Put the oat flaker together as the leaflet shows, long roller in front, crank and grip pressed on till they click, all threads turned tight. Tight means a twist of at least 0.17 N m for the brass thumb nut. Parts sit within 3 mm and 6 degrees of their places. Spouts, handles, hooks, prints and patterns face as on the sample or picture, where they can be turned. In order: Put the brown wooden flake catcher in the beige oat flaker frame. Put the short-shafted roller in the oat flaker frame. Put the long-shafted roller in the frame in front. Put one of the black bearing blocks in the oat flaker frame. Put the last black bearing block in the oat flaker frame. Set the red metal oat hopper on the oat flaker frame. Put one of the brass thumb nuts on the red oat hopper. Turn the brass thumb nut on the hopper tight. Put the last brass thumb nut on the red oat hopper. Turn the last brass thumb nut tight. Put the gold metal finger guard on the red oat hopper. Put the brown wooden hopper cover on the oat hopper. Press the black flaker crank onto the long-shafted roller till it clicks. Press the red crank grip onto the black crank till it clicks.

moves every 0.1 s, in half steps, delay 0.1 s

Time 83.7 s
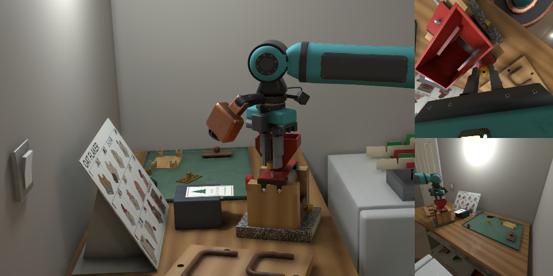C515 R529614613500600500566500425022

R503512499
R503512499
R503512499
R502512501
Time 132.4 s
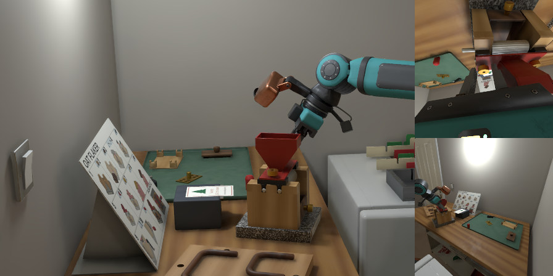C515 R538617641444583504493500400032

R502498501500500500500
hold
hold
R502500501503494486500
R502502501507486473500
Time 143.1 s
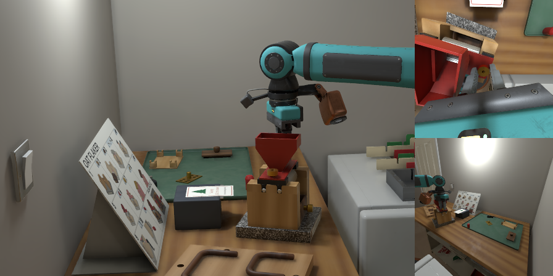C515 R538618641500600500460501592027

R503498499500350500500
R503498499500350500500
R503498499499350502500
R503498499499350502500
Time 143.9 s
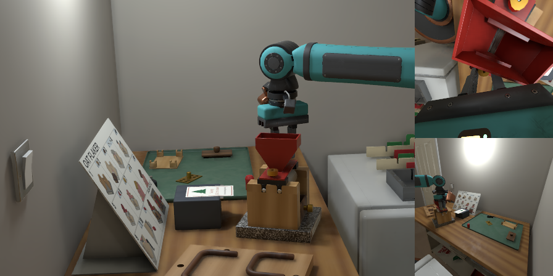C515 R539618641500600500413500451027

R503498499500350500500
R502498501500350500500
R502498501499350502500
R502498501500356500500
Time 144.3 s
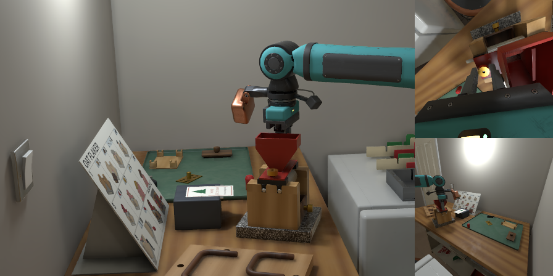C515 R538618641500600501477501403027

R503498499500396500500
R503498499500440500500
hold
hold
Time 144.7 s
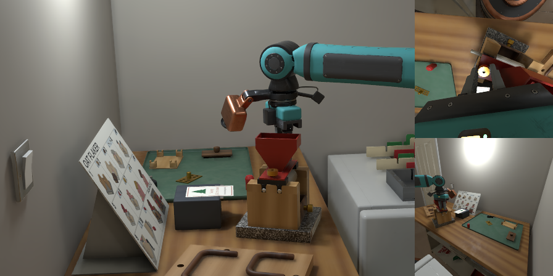C515 R539618641500600501532501405027

hold
hold
hold
R501498498500500500489
hold
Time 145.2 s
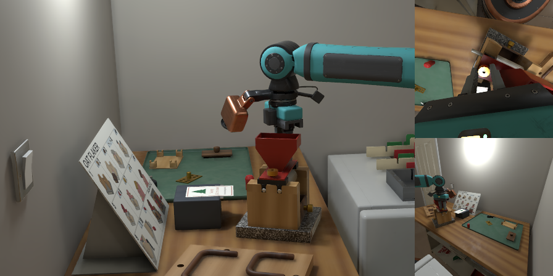C515 R539618641500600500533500406023

hold
hold
R501498498500526500493
R501498498500570500500
R503498499499612502504
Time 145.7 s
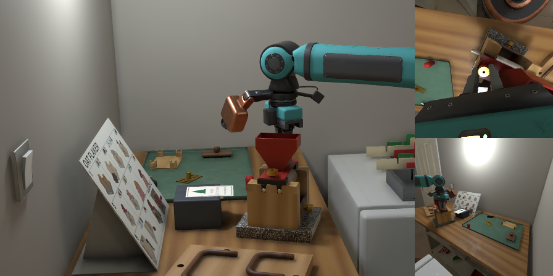C515 R539618641500600500527500404023

R502498501500636500500
R503498499500644500500
R503498499500648500500
R503498499500650500500
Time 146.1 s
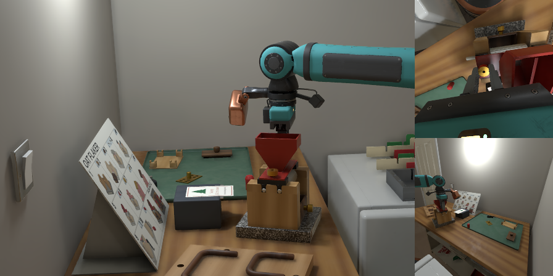C515 R538618641500600500456500410022

R503498499500650500500
R503498499500650500500
R503498499500650500500
R503498499500650500500
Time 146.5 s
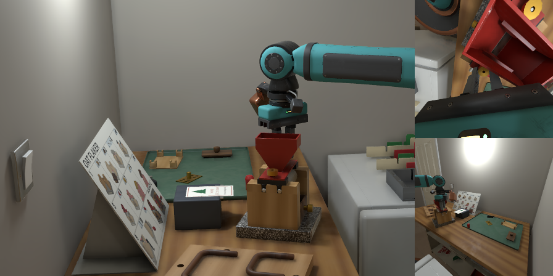C515 R538618641500600500404500472022

R503498499500650500500
R503498499500650500500
R501498498500650500500
R501498498500650500500
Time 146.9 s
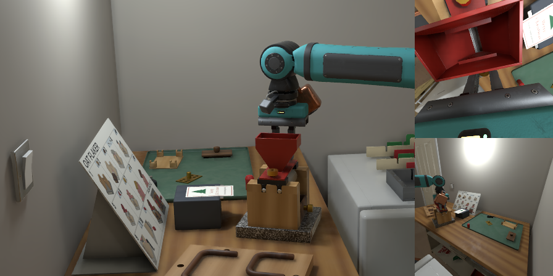C515 R539618641500600500415500552022

R501498498500650500500
R501498498500650500500
R501498498500650500500
R501498498500626500500
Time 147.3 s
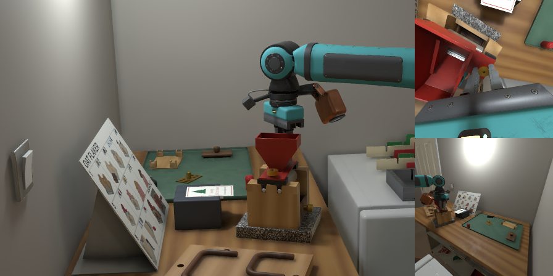C515 R539618641500600500481500598022

R501498498500582500500
R500498500500540500510
R500498500500514500505
hold
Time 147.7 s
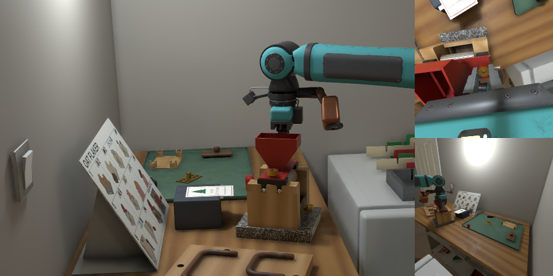C515 R538618641500600500526500597030

R503498499
R503498499499474502500
R503498499499430502500
R503498499500388500500
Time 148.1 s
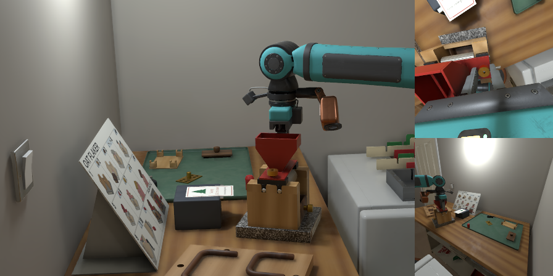C515 R538618641500600500521500598027

R503498499500364500500
R503498499500354500500
R503498499500352500500
R503498499500350500500
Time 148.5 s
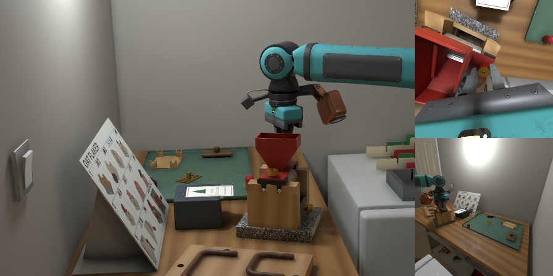C515 R538618641500600499450501587027

R503498499502350501500
R503498499502350501500
R503498499502350501500
R503498499500350500500
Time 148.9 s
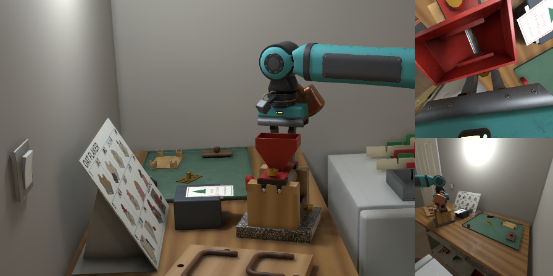C515 R538618641500600500402500522027

R503498499500350500500
R502498501500350500500
R502498501499350502500
R503498499499350502500
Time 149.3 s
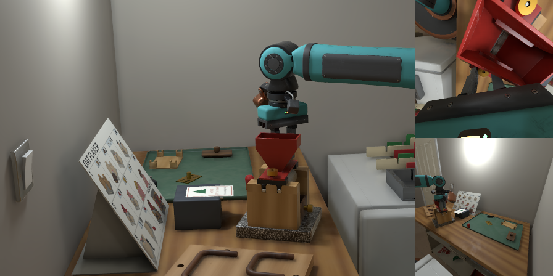C515 R538618641501600500418501443027

R503498499499350502500
R503498499500350500500
R503498499500350500500
R503498499500374500500
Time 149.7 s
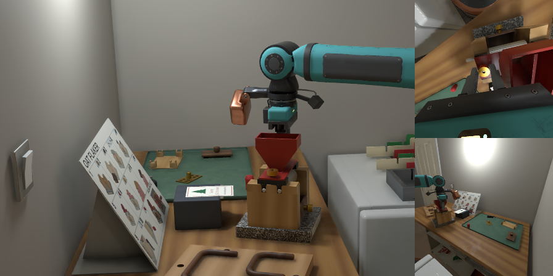C515 R539618641500600500487500401027

R503498499500418500500
hold
hold
hold
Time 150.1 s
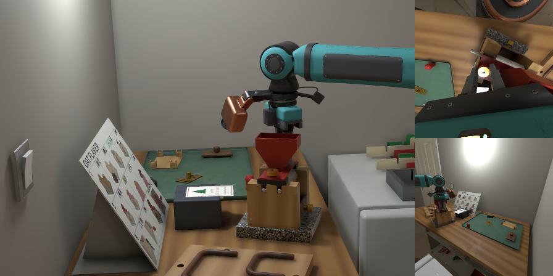C515 R539618641500600501533500405027

hold
R502498501499500502489
hold
hold
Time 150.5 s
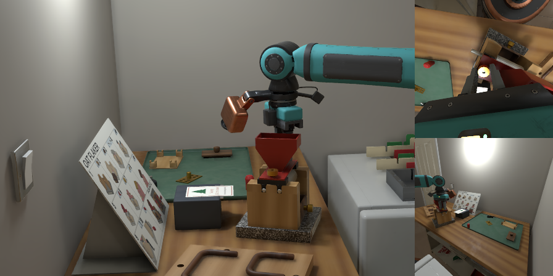C515 R539618641500600500533500406023

hold
R503498499500508500493
R503498499500548500500
R503498499500592500500
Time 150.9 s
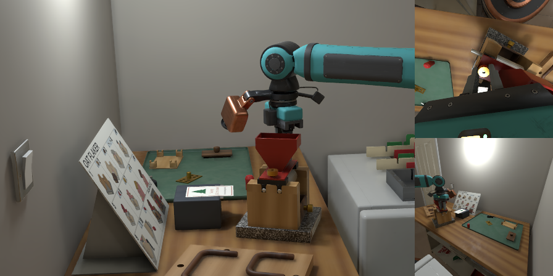C515 R539618641500600500527500404023

R503498499500626500500
R503498499500642500500
R503498499500648500500
R502496501500650500500
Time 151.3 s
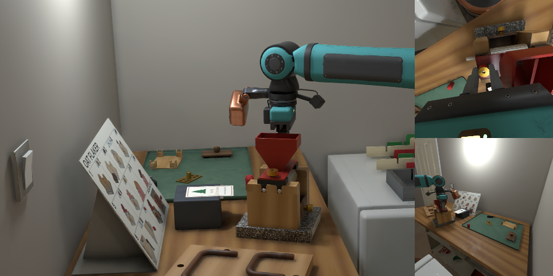C515 R539618641500600500456500410023

R502496501500650500500
R502496501500650500500
R502496501500650500500
R502496501500650500500
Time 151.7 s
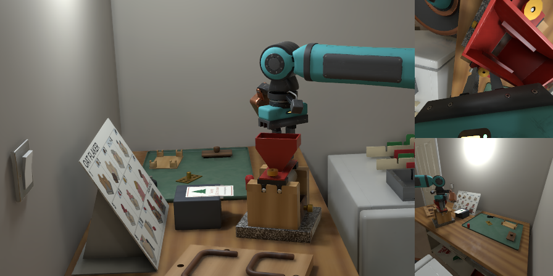C515 R539619641500600500404500472023

R503496499500650500500
R503496499500650500500
R503496499500650500500
R503496499500650500500
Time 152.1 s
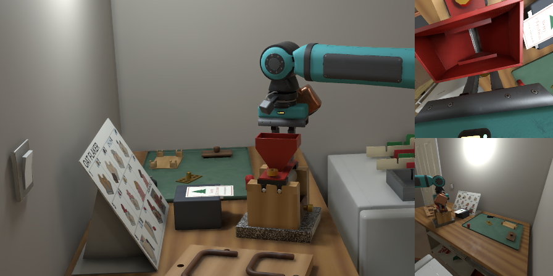C515 R538619641500600500415500552023

R503496499500650500500
R503496499500650500500
R503496499500650500500
R503496499500642500500
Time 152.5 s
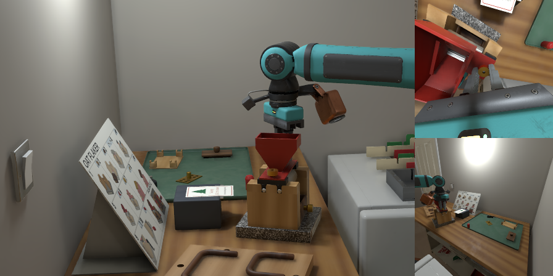C515 R538619641500600500481500598023

R503496499498604499500
R503496499498560499510
R503496499500524500505
R503498499500500500500
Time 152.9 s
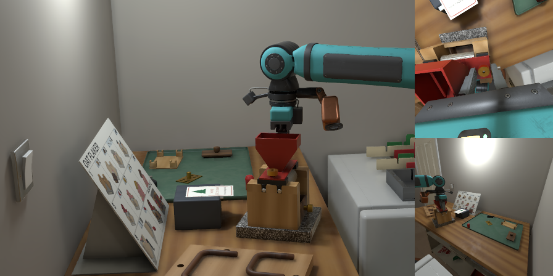C515 R539618641500600500526500597028

R500498500500454500500
R502498501500408500500
R502498501500374500500
R503498499500358500500
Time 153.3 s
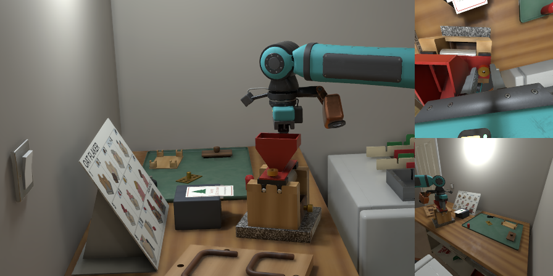C515 R538618642500600500489500599028

R503498499500352500500
R501498498500350500500
R503498499500350500500
R503498499500350500500
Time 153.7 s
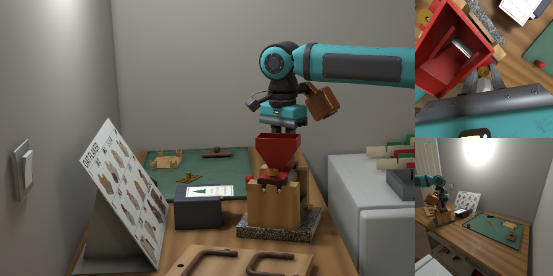C515 R538618641501600499420501559028

R503498499502350501500
R503498499501350503500
R503498499499350502500
R503498499500350500500
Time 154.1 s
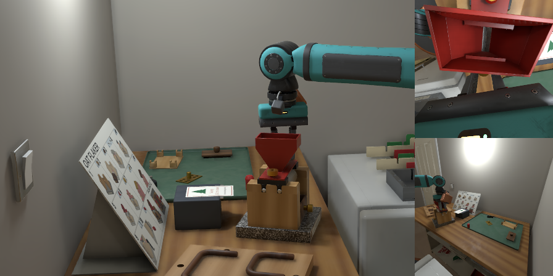C515 R539618641500600500402500481028

R503498499500350500500
R501498498500350500500
R503498499499350502500
R502498501499350502500
